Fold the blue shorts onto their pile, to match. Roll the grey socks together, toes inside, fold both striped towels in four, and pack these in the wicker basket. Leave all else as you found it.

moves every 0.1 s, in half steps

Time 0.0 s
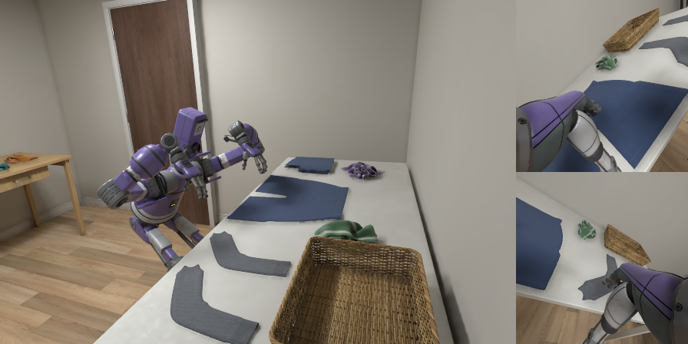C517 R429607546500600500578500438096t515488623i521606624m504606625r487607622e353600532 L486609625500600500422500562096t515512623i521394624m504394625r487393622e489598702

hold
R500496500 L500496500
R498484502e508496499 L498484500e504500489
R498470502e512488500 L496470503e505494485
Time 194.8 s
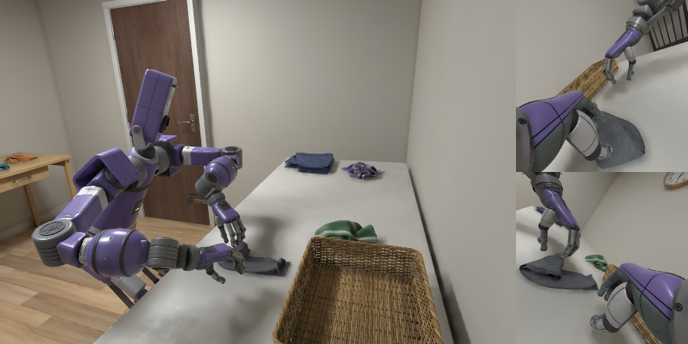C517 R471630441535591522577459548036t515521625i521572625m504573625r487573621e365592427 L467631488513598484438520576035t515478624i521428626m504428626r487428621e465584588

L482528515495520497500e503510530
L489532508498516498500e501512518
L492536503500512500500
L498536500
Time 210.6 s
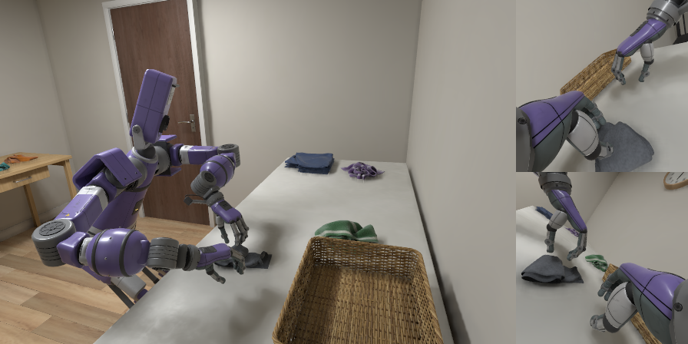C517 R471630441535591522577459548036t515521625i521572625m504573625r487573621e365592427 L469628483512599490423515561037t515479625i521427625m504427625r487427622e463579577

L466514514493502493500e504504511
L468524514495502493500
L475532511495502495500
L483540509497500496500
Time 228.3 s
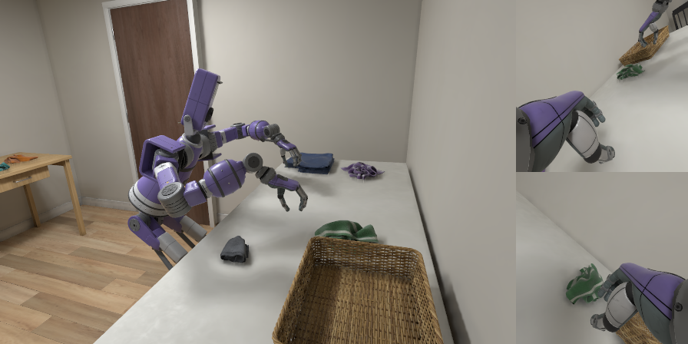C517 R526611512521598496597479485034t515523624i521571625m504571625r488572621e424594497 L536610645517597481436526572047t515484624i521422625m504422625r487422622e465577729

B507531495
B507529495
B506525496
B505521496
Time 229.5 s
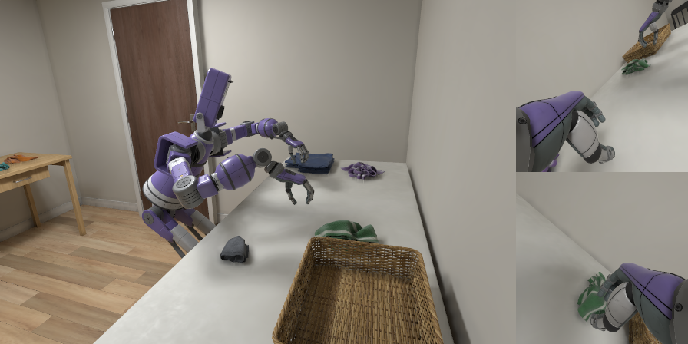C517 R534611525520598496596479483034t515523624i521571625m504571625r488572621e431594513 L547610658517597480438526574047t515484624i521422625m504422625r487422622e478577744

hold
R509508496500502500500
R519518491500504500500
R530532486500506498500
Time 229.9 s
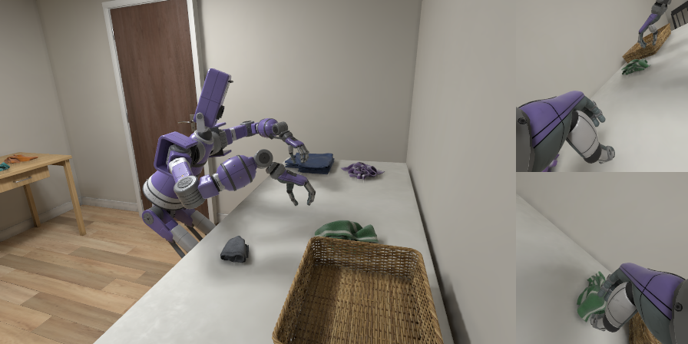C517 R535613524520598496596479482034t515523624i521571625m504571625r488572621e433594514 L547610659517597480438526574047t515484624i521422625m504422625r487422622e478577744

R538540483500508498500
R538548483500510498500
R536550485500510498500
R532556488500510498500
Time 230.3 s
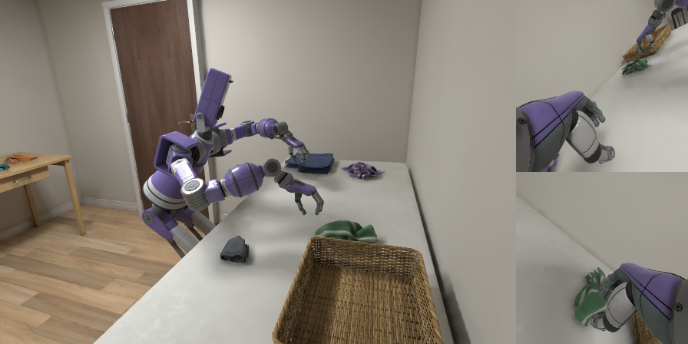C517 R543622521521598495595478476034t515523624i521571625m504571625r488572621e438599517 L547610659517597480438526574047t515484624i521422625m504422625r487422622e478577744

R526556489500508498500
R523558490500508498500
R519560493500506500500
R513554496500504500500
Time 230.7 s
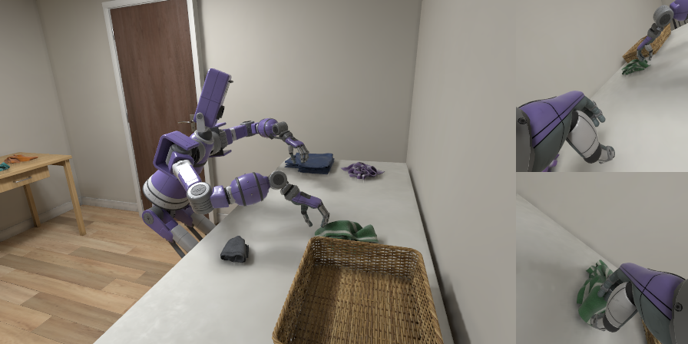C517 R548634519521597494593478471034t515523624i521571625m504571625r488572621e441604520 L547610659517597480438526574047t515484624i521422625m504422625r487422622e478577744

R508550499
R504538499e501510504
R502528500
hold
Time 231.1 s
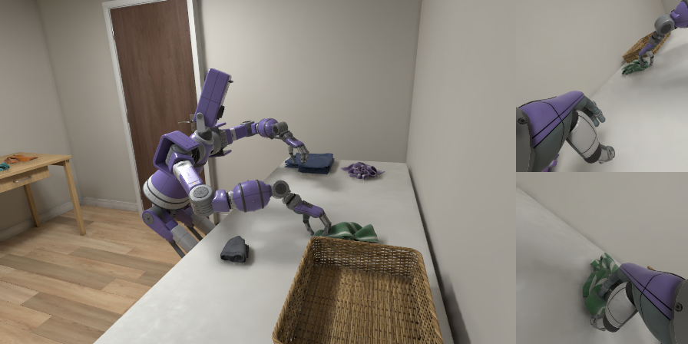C517 R549642519521597493593478470034t515523624i521571625m504571625r488572621e441606521 L547610659517597480438526574047t515484624i521422625m504422625r487422622e478577744

R500506500
Ri500499500
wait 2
Rt500501500
R500502500t500505500i500495500m500495500r500495500
R500502500501502504500
Rt500505500i500495500r500495500
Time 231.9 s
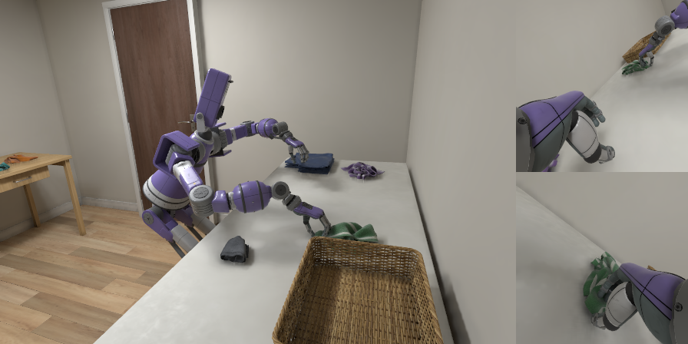C517 R549643519521598493593478469027t515526625i521568625m504568625r488568621e442607522 L547610659517597480438526574047t515484624i521422625m504422625r487422622e478577744

R500502500501500504500t500505500i500495500m500495500r500495500
R498504500501500504500t500505500i500495500m500495500r500495500
R498502500501500506500i500494500m500495500r500495500
Rt500505500i500494500m500495500r500495500
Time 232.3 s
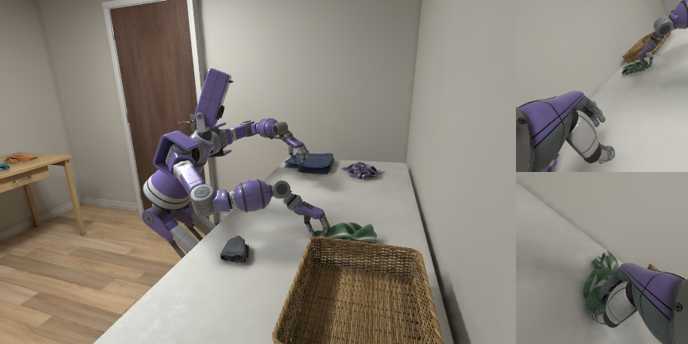C517 R549643519518598494593481469017t515531625i521564626m504563625r488563622e443606522 L547610659517597480438526574047t515484624i521422625m504422625r487422622e478577744

R500502500503500504500t500505500i500494500m500495500r500495500
R500504500503500506500t500505500i500493500m500495500r500495500
Rt500505500i500493500m500495500r500495500
R500502500501500504500t500506499i500492499m500494499r500495500
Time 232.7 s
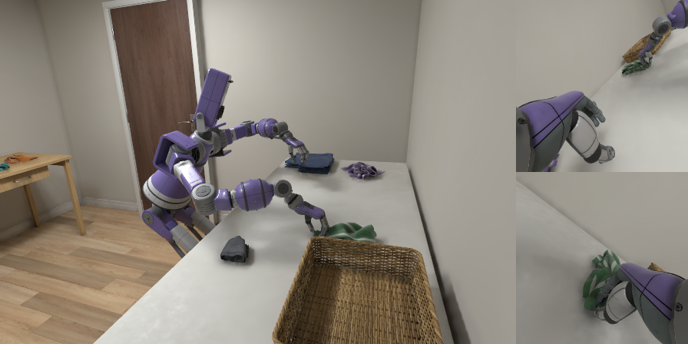C517 R549643519515599495594484469007t516536625i521558627m504558626r487557622e444605522 L547610659517597480438526574047t515484624i521422625m504422625r487422622e478577744

R498504500501500504500t499506500i500491499m500494500r500495500
R498504500501500506500t499507499i500491498m500493499r500494500
Rt499502499i500496499m500493499r500494500
R500506502501500504500m500492499r500494499
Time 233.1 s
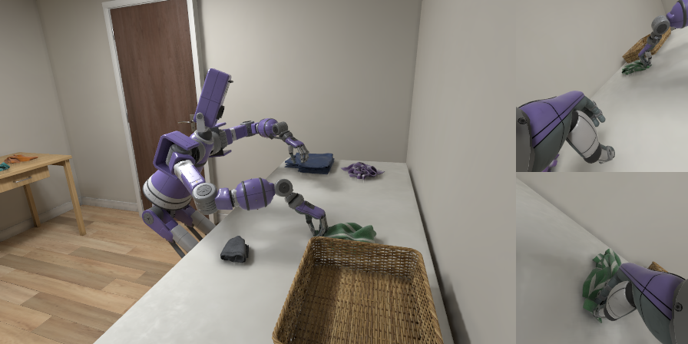C517 R548643519513599496594487469003t516536626i522554627m504554627r487551622e445605523 L547610659517597480438526574047t515484624i521422625m504422625r487422622e478577744

Rt500507498i499495498m500497498
Rt501523493i498487495m501494496
R500504500t504537484i498479491m501491494
Rt506545476i497473487m501487493r500499500
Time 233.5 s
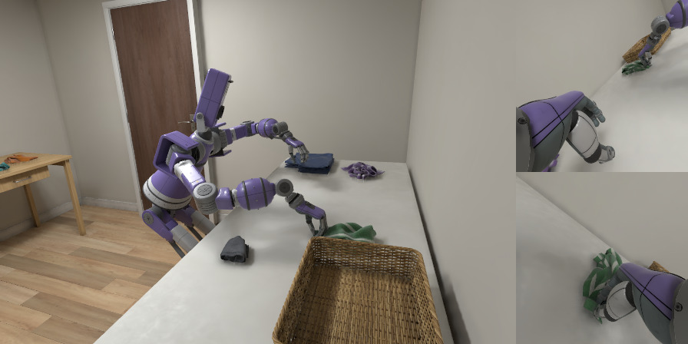C517 R549643519512599496594488469001t515537625i520554626m504553626r487548621e445605523 L547610659517597480438526574047t515484624i521422625m504422625r487422622e478577744

hold
R500502498i498472486
R498492500500498498500t505544476m504488494
R497480505t505544475
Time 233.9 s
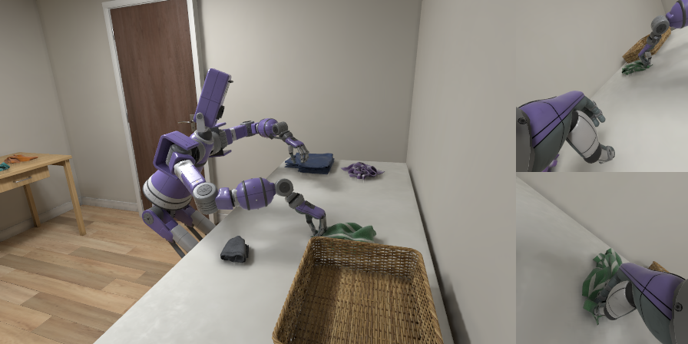C517 R548643519512599496594487469000t515541625i522555627m503546623r487547621e445604523 L547610659517597480438526574047t515484624i521422625m504422625r487422622e478577744

R496464509499496496500
R494448511499494494500t506539477i496470485
R494442511499492492500
R494442511499494492500
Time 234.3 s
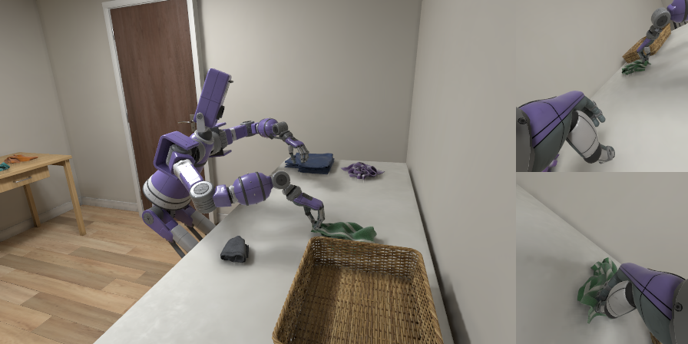C517 R547634521516599495595483473000t515543624i523555627m506544622r487547621e443602520 L547610659517597480438526574047t515484624i521422625m504422625r487422622e478577744

R495448515499494492500
R497448515499494492500e492480489
R496450513499494494500
R498456511499494494500
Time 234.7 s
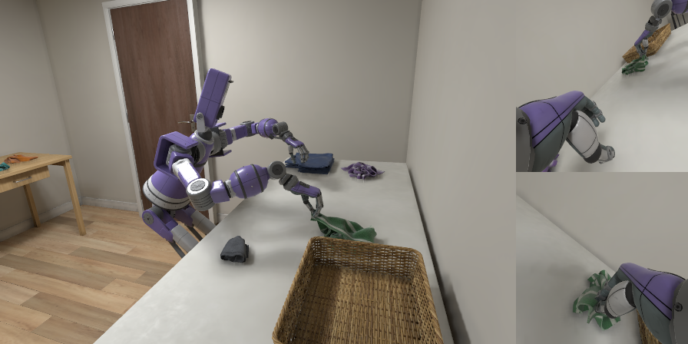C517 R547623524521598495595478477000t515543624i523555627m506544622r487547621e441599518 L547610659517597480438526574047t515484624i521422625m504422625r487422622e478577744

R497468509
R499478506499498496500
R501490504
R500496502
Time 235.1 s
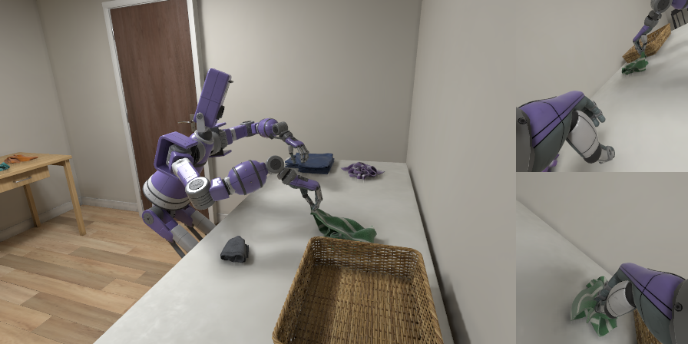C517 R547618525524597495595475479000t515543624i523555627m506544622r487547621e441597518 L547610659517597480438526574047t515484624i521422625m504422625r487422622e478577744

hold
hold
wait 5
R503482504500498498500
R506458509499496494500
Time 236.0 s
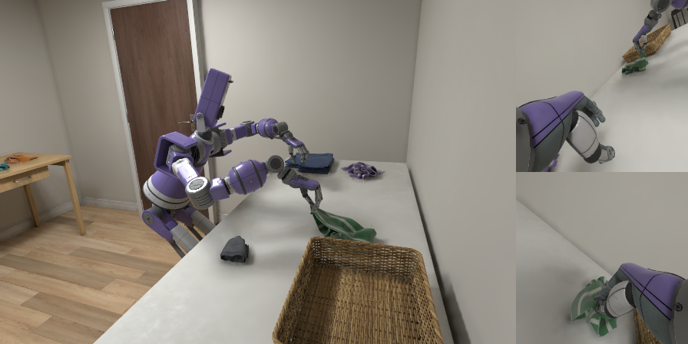C517 R547617525524597495595475479000t515543624i523555627m506544622r487547621e441597518 L547610659517597480438526574047t515484624i521422625m504422625r487422622e478578744

R509430517498492490500
R510414523498492488500
R511404528498492486500
R512404530498490486500e517466503
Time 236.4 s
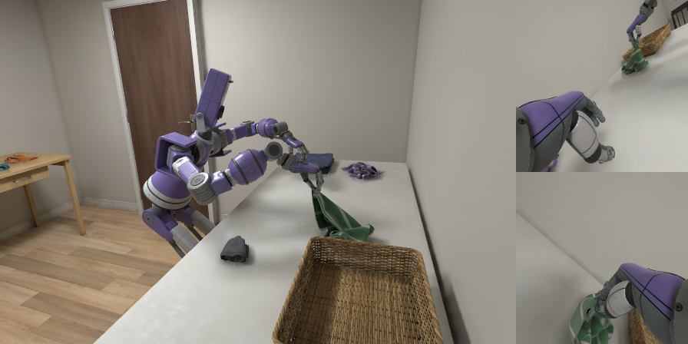C517 R549600530532595495593467485000t515543624i523555627m506544622r487547621e444592518 L547610659517597480438526574047t515484624i521422625m504422625r487422622e478577744

R512406530498490486500e517464505
R512404532498490486500e522462508
R513404536499490484500
R511412537499490486500
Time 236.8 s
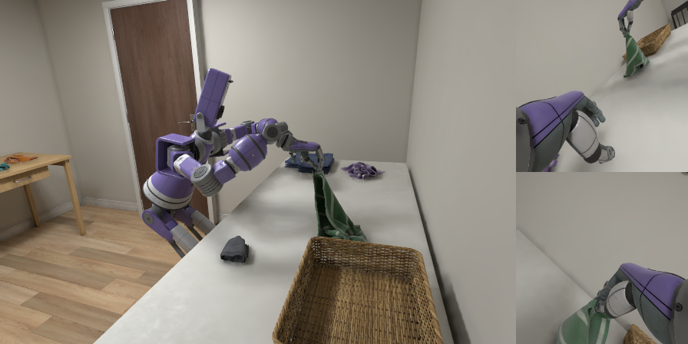C517 R552581537542591496590458492000t515543624i523555627m506544622r487547621e448585520 L547610659517597480438526574047t515484624i521422625m504422625r487422622e478577744

R509408539501488484500
R509410541501488486500
R508412543499486486500
R509412547499486484500
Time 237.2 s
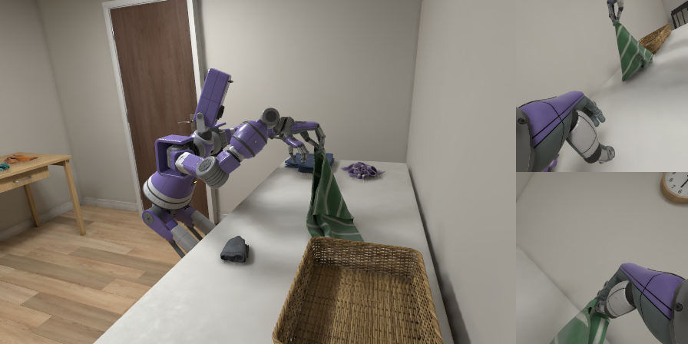C517 R554562545551586500586449500000t515543624i523555627m506544622r487547621e453579523 L547610659517597480438526574047t515484624i521422625m504422625r487422622e478577744

R507414550501488484500
R507414550501488486500e520462521
R507418550499488486500
R508416553499486484500
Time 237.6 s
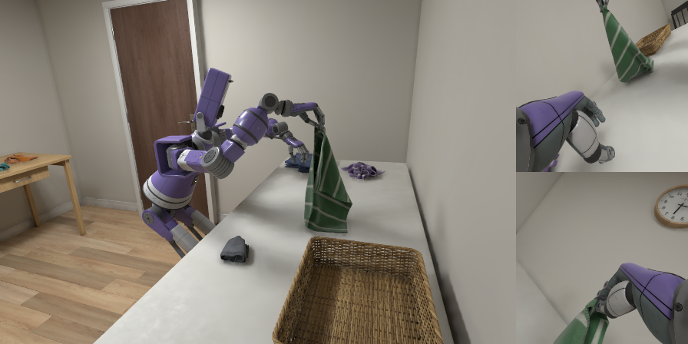C517 R556544555560580505580440507000t515543624i523555627m506544622r487547621e458571528 L547610659517597480438526574047t515484624i521422625m504422625r487422622e478577744

R506420556501486484500
R504420556503486485500t505538477
R502420558505486485500
R503422560503486483500
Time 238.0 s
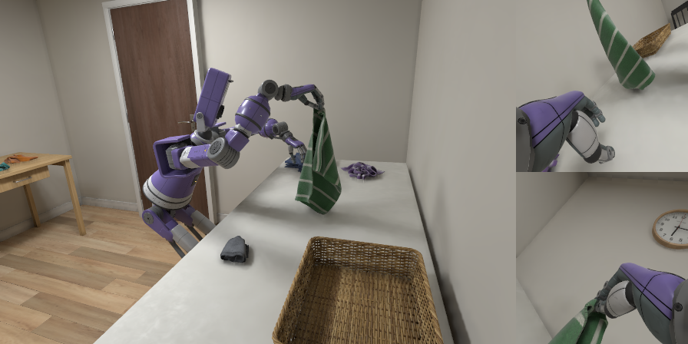C517 R557527568567573513572432514000t515544624i523555627m506544622r487547621e463564535 L547610659517597480438526574047t515484624i521422625m504422625r487422622e478577744

R501426563503486483500
R499430563503484485500
R497438560504486487500
R497446551504488489500e509472529
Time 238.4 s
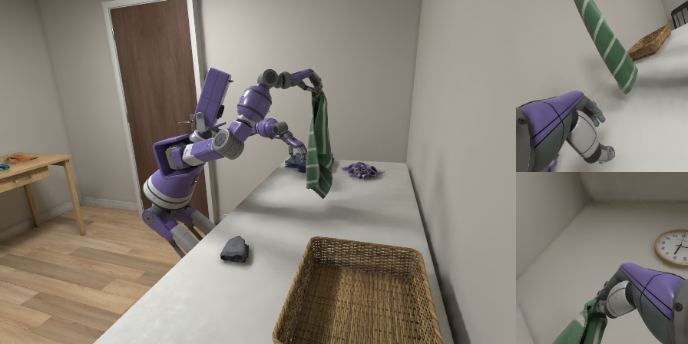C517 R557512581572566522563425519000t515544624i523555627m506544622r487547621e467557542 L547610659517597480438526574047t515484624i521422625m504422625r487422622e478577744

R498458543502492489500e506476521
R499472529501494494500
R499484514501496496500
R499496504
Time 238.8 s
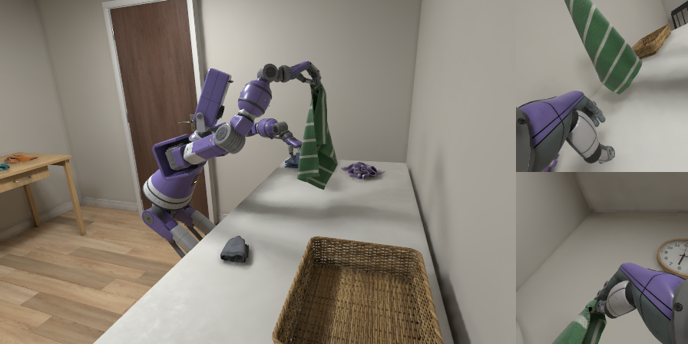C517 R557505588574562526558421521000t515544624i523555627m506544622r487547621e468554546 L547610659517597480438526574047t515484624i521422625m504422625r487422622e478577744

hold
hold
hold
hold
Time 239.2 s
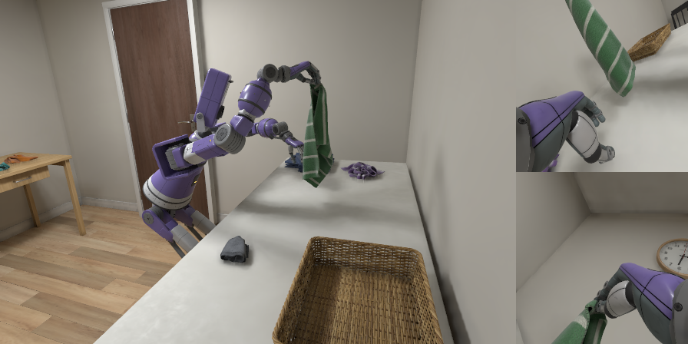C517 R557505588574561527558421521000t515544624i523555627m506544622r487547621e468554546 L547610659517597480438526574047t515484624i521422625m504422625r487422622e478577744

hold
hold
hold
hold
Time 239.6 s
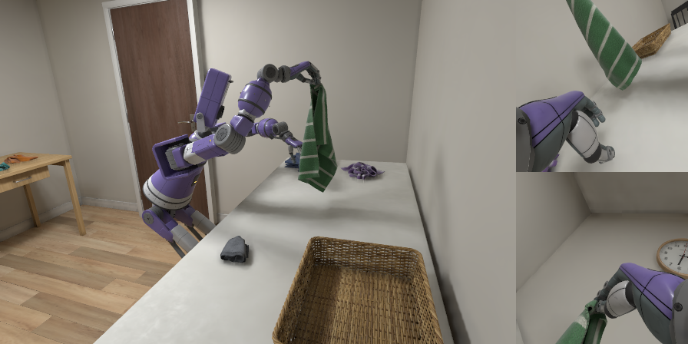C517 R557506588574561527558421521000t515544624i523555627m506544622r487547621e468554546 L547610659517597480438526574047t515484624i521422625m504422625r487422622e478577744

hold
hold
hold
hold
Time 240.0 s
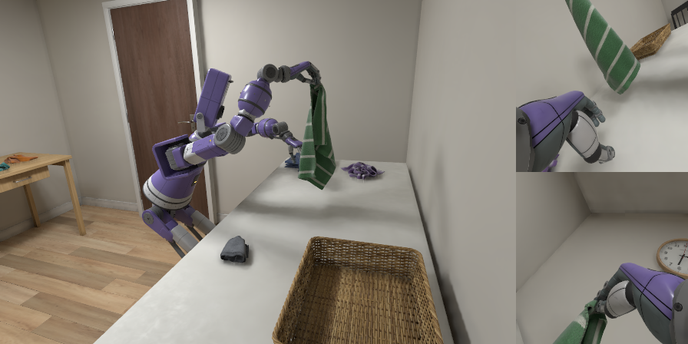C517 R557506588574561527558421521000t515544624i523555627m506544622r487547621e468554546 L547610659517597480438526574047t515484624i521422625m504422625r487422622e478577744

hold
hold
hold
hold
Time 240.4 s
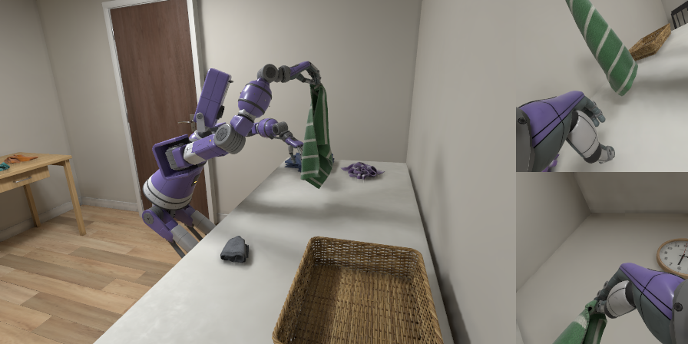C517 R557506588574561527558421521000t515544624i523555627m506544622r487547621e468554546 L547610659517597480438526574047t515484624i521422625m504422625r487422622e478577744

hold
hold
hold
hold
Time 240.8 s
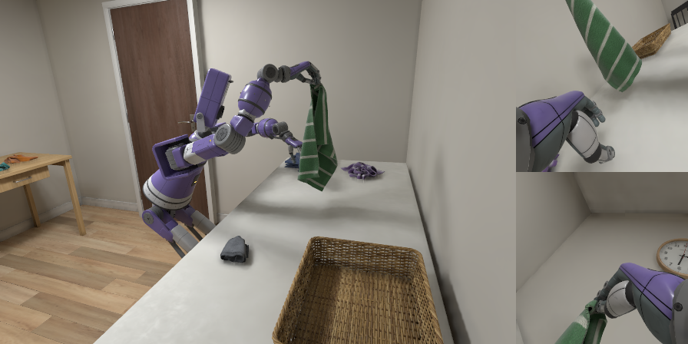C517 R557506588574561527558421521000t515544624i523555627m506544622r487547621e468554546 L547610659517597480438526574047t515484624i521422625m504422625r487422622e478577744

hold
hold
hold
hold
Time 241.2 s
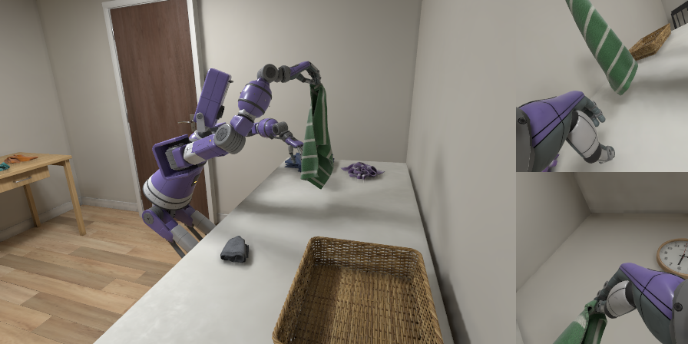C517 R557506588574561527558421521000t515544624i523555627m506544622r487547621e468554546 L547610659517597480438526574047t515484624i521422625m504422625r487422622e478577744

hold
hold
hold
hold
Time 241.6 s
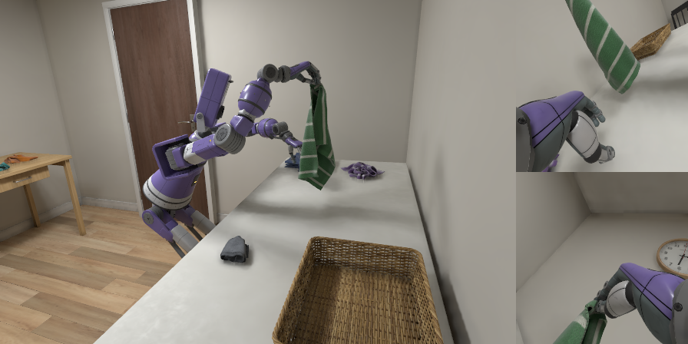C517 R557506588574561527558421521000t515544624i523555627m506544622r487547621e468554546 L547610659517597480438526574047t515484624i521422625m504422625r487422622e478577744

hold
hold
hold
hold
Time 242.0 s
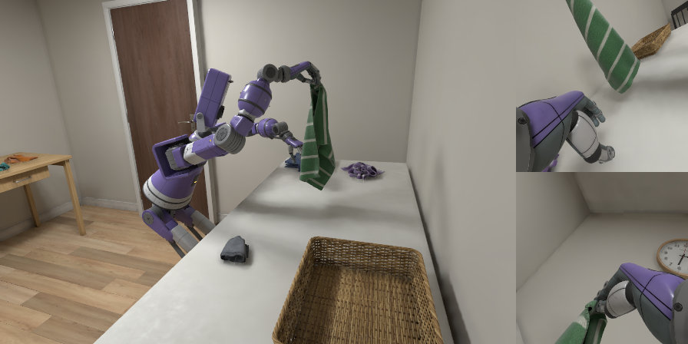C517 R557506588574561527558421521000t515544624i523555627m506544622r487547621e468554546 L547610659517597480438526574047t515484624i521422625m504422625r487422622e478577744

hold
hold
hold
hold
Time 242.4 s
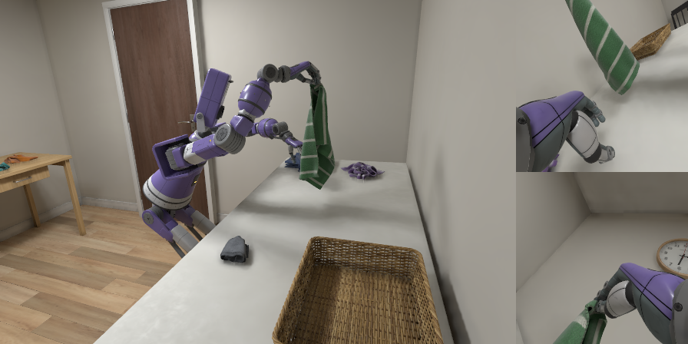C517 R557506588574561527558421521000t515544624i523555627m506544622r487547621e468554546 L547610659517597480438526574047t515484624i521422625m504422625r487422622e478577744

hold
hold
hold
hold
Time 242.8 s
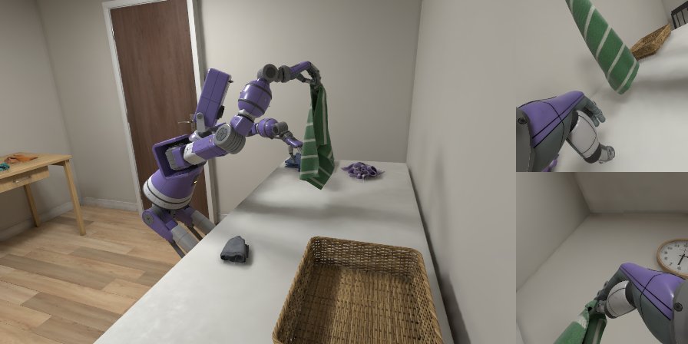C517 R557506588574561527558421521000t515544624i523555627m506544622r487547621e468554546 L547610659517597480438526574047t515484624i521422625m504422625r487422622e478577744

hold
hold
hold
hold
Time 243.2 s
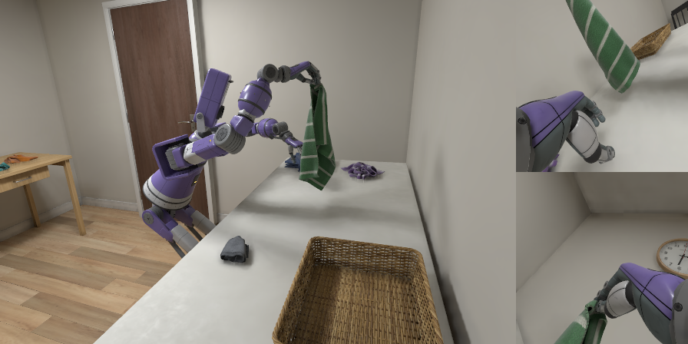C517 R557506588574561527558421521000t515544624i523555627m506544622r487547621e468554546 L547610659517597480438526574047t515484624i521422625m504422625r487422622e478577744

hold
hold
hold
hold
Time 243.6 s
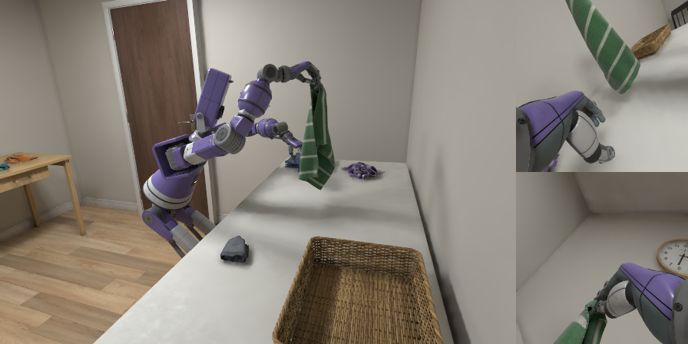C517 R557506588574561527558421521000t515544624i523555627m506544622r487547621e468554546 L547610659517597480438526574047t515484624i521422625m504422625r487422622e478577744

hold
hold
hold
hold
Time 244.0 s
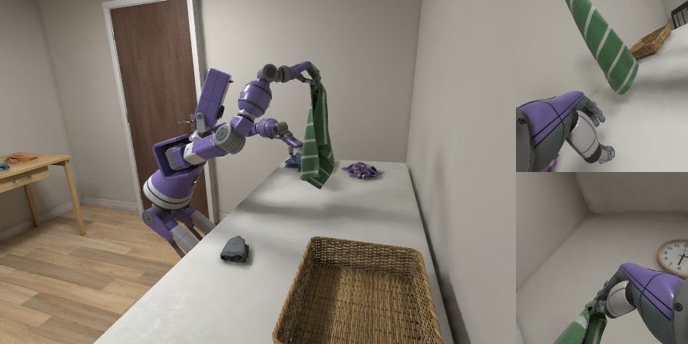C517 R557506588574561527558421521000t515544624i523555627m506544622r487547621e468554546 L547610659517597480438526574047t515484624i521422625m504422625r487422622e478577744

hold
hold
hold
hold
